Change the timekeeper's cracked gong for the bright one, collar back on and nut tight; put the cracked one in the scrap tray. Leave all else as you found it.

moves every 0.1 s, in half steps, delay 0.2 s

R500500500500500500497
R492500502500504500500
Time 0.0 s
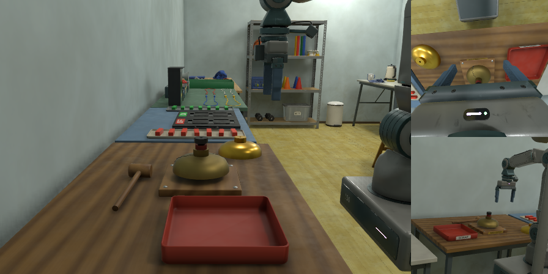C513 R541526469501600500499500400110e627451467

R478500503500510502491
R454500506500520502500
R432500507500528500492
R416500510500536500500
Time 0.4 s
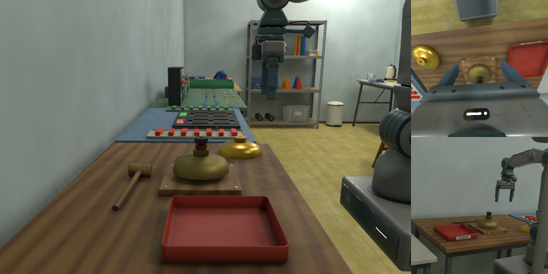C513 R538526470500600500494500400098e625451467

R410502511498538500491
R412500511498538502500
R412500511500538500491
R414504511500538500500
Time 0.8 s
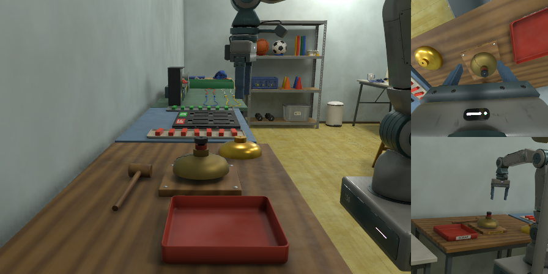C513 R521526472500600500470500405081e610453468

R414512511500538500492
R424530508500536502500
R440550507500536502497
R462554504500530502500
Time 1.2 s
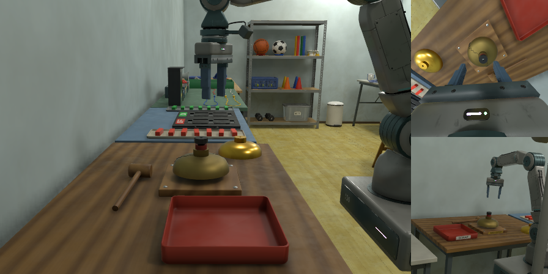C513 R503527474501600500445500416064e592458468

R482544502500522500500
R494528501500514500500
R498518500
R500508500498502502500
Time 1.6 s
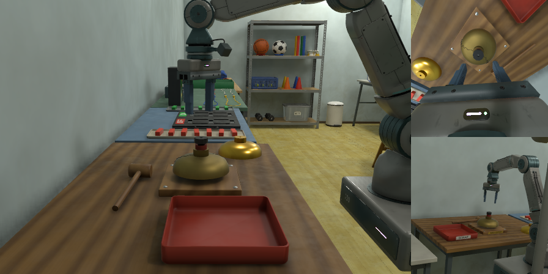C513 R496537474501600500430501429061e583463468

R502504500498502502500
hold
hold
R500502500500500500497
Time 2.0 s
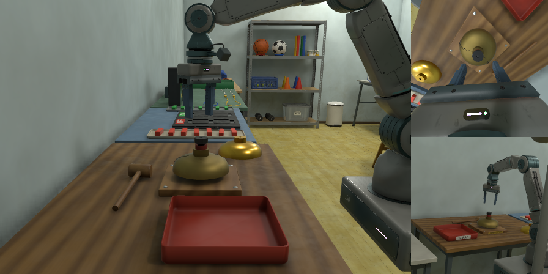C513 R496539475500600500428499430061e583463468

R502510500500508500500
R504524499500516500496
R506538499500524500500
R506546501500530500496
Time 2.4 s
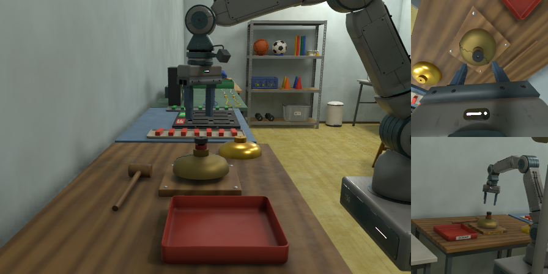C513 R497540474500600500426499433054e583463468

R506552501500534500500
R506550501500534500500
R504542499500528500500
R502530500500522500500
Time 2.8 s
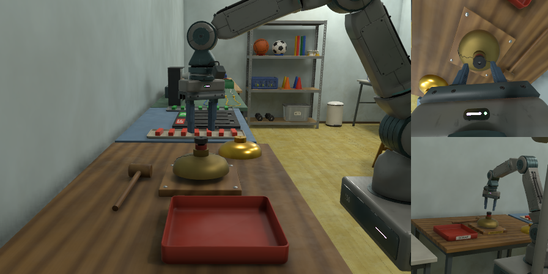C513 R498550474500600500413500450050e582463467

R500520500500514500500
R500512500500508500497
hold
R500502500
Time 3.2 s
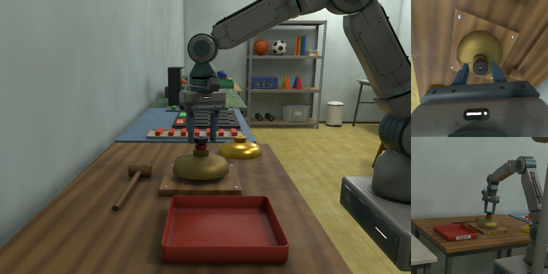C513 R498556474500600500407500463050e580464466

hold
R500500500500500500460
R500500500500500500460
R502500502500500500490
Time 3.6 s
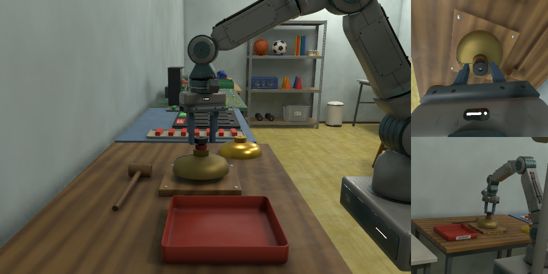C513 R498556474499600500407499464034e580464466

R502500502500500500490
R502500502500478500490
R502500502502438500500
R502500502502406500500
R502500502502394500500
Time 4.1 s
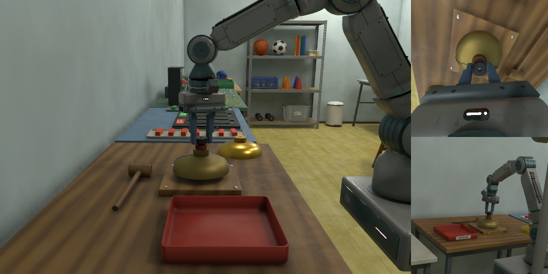C513 R498556474499600500409499460032e580464466

R502500502502392500500
R502500502502392500500
R502498500504392501500
R502498500504392501500
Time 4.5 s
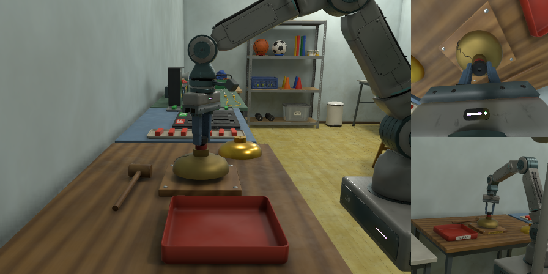C513 R498556474500600499456499410032e580464470

R502498500504392501500
R502498500504392501500
R502498498504392501500
R502498498504392501500
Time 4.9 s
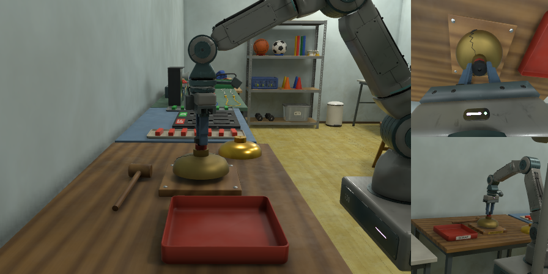C513 R498556475500600499530499405032e580464474

R502498498505392503500
R502498498503392503500
R503498497503392503500
R503498497503392503500
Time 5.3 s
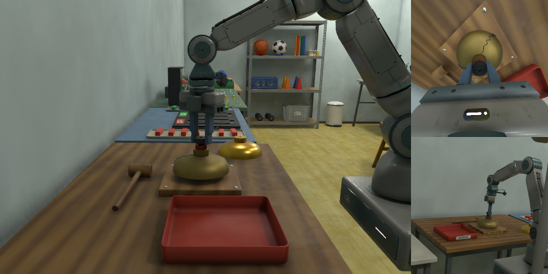C513 R498556475501600499588499452032e580465478

R503498495503392503500
R505498495503392503500
R505498495503392503500
R505498497500390502500
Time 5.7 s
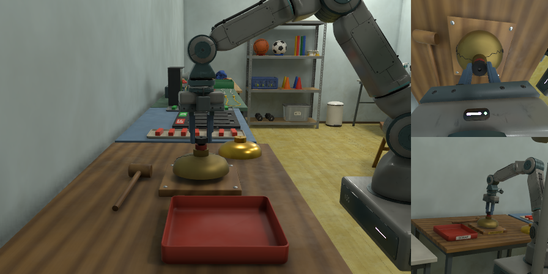C513 R498556475501600500597499525032e579466483

R507498496500390502500
R507498496500392500500
R507498496500416500500
R508498498500456500500
